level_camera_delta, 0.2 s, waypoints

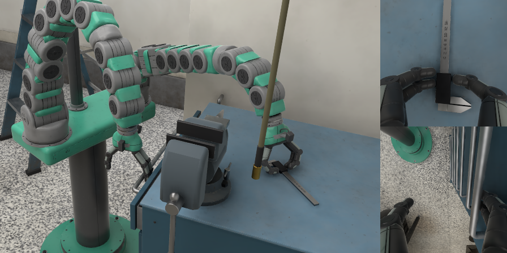R -144 861 1142, 0 100 0, 94 0 -33, 123, tips 0 -68 145, 12 72 145, -12 72 145. L 331 795 1091, 29 89 -35, -90 14 -41, 28, tips 0 24 129, 12 -21 130, -12 -21 130. Camera 917, 3 52 86, 100 -6 0

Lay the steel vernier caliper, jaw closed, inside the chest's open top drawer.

R379499542500498500479t500500500i500489503m500489503 L500501500500500500492t500497500i500507499m500504499
